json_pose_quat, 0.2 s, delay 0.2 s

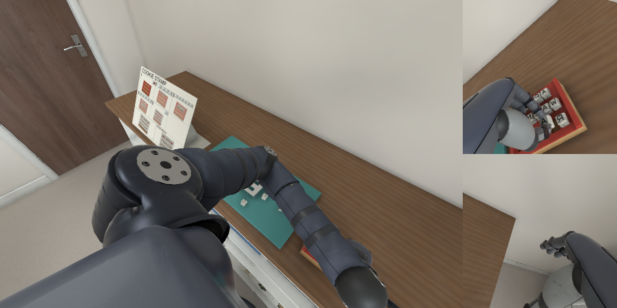R 486 -199 470, 0 0 -100, 100 0 0, 96, tips 15 -12 123, 21 106 124, 4 106 125, -13 107 122, -28 104 102. L 416 20 72, 4 1 -100, -96 -29 -4, 2, tips 16 -35 124, 16 -59 125, 7 -45 63, -10 -43 56, -22 -42 51. Base. Head 59 47. Camera 92 68 652, 35 58 -73, 85 -52 0
{"right": {"position": [0.486, -0.199, 0.470], "rotation": [0.000, -0.708, -0.707, 0.000], "gripper": 0.096, "thumb": [0.015, -0.012, 0.123], "index": [0.021, 0.106, 0.124], "middle": [0.004, 0.106, 0.125], "ring": [-0.013, 0.107, 0.122], "little": [-0.028, 0.104, 0.102]}, "left": {"position": [0.416, 0.020, 0.072], "rotation": [0.017, -0.802, 0.597, -0.013], "gripper": 0.002, "thumb": [0.016, -0.035, 0.124], "index": [0.016, -0.059, 0.125], "middle": [0.007, -0.045, 0.063], "ring": [-0.010, -0.043, 0.056], "little": [-0.022, -0.042, 0.051]}, "base": [0.000, 0.000, 0.000], "head": [1.025, 0.823]}

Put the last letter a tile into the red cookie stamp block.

{"right": {"position": [0.486, -0.199, 0.471]}, "left": {"position": [0.417, 0.020, 0.059], "rotation": [0.017, -0.797, 0.604, -0.013], "gripper": 0.000, "thumb": [0.016, -0.046, 0.120], "index": [0.017, -0.047, 0.121], "middle": [0.006, -0.045, 0.063], "ring": [-0.011, -0.043, 0.057]}, "head": [1.024, 0.823]}
